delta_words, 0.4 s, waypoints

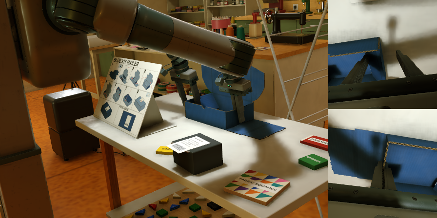R 257 490 1385, 14 98 11, -60 0 80, 2. L 79 465 1558, 19 97 14, -60 0 80, 80. Base. Camera 516, -3 29 96, 100 10 0

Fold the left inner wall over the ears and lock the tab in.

R right 0 tipaway 0 close 2 L left 2 down 22 tipaway 1 tipright 1 close 1 B500500500
